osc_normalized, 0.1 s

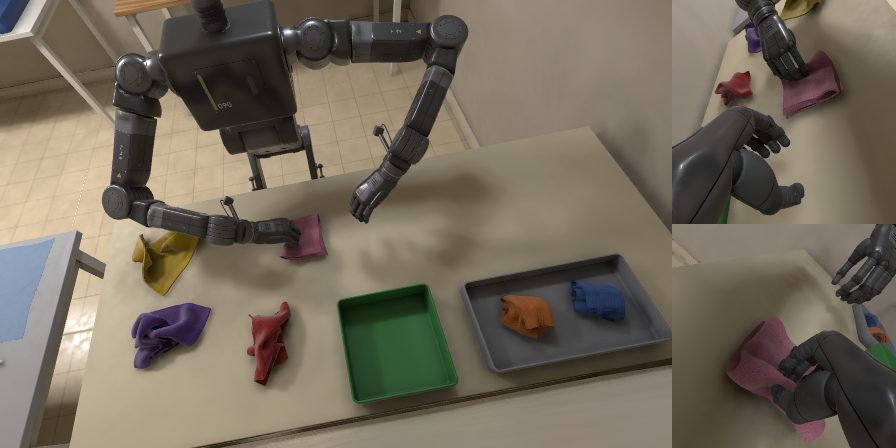R 346 42 29, -3 19 -98, -16 97 19, 4, tips 18 42 121, 21 62 125, 4 60 125, -13 56 122, -28 58 109. L 341 292 117, 0 0 -100, -35 94 0, 46, tips 15 -16 124, 21 -77 125, 4 -78 125, -12 -78 122, -28 -80 110. Base. Camera 835 204 910, -50 -1 -87, 15 98 -10

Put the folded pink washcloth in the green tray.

[-0.001, 0.020, 0.083, 0.032, 0.009, -0.006, 1.00, 0.000, 0.000, 0.000, 0.000, -0.007, 0.000, 0.000, 0.000, 0.000, 0.000, 0.000, 0.000, 0.006, -0.006, 0.000, 0.000, 0.000, 0.000, 0.000, 0.000, 0.000, 0.03, 0.000, 0.000, 0.000, 0.000, 0.000, 0.000, 0.000, 0.000, 0.000, 0.000, 0.000, 0.000, 0.000, 0.000, 0.000, 0.000, 0.000, 0.000]
